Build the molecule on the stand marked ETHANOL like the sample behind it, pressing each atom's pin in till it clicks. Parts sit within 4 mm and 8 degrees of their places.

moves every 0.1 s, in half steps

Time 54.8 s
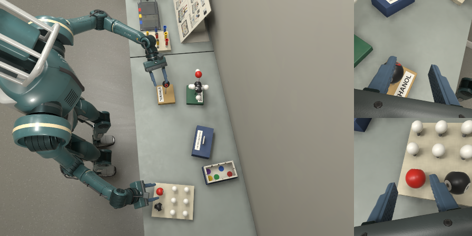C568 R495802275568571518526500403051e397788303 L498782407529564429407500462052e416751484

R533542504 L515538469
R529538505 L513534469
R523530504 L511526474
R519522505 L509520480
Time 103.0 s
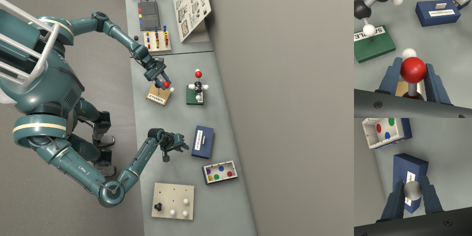C568 R527790327563577498423562485025e455729266 L505782405560564453438500421035e417753482

R460482627567502498500e494522503
R454484626567502502500e492528501
R449484619568502506500 L500500500
R442486618569500510500
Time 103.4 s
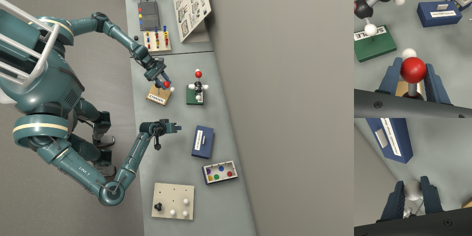C568 R518787353562571533422560517025e454735267 L506782406561564453439500421035e417753482

R437486613568498514500
R432488608564496519500
R427488603565496521500
R420488596564494525500
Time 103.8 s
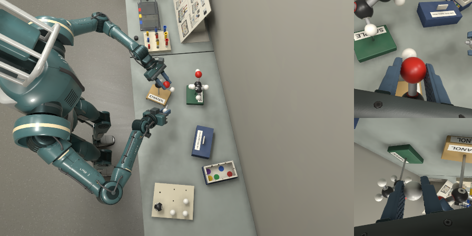C568 R503784375552555565415536538025e450746269 L506782406561564453439500421035e417753482

R419488588560492526500
R424488575553490525500
R434490561545490522500
R451492542532492517500
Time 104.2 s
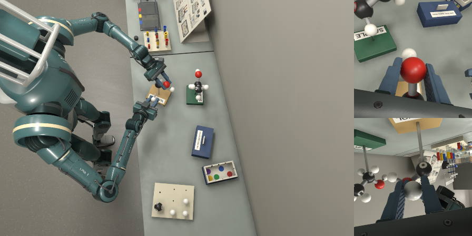C568 R489782390539536585409506540025e443757272 L506782406561564453439500421035e417753482

R468494524520494511500
R484498511
hold
R500500500500500500500
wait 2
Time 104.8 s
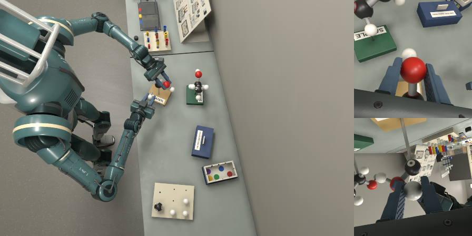C568 R486781392536532587408500538025e442760273 L506782406561564453439500421035e417753482

hold
L498498500
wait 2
R503514506500500500490
R504528513500502500490
R506546523500502500490
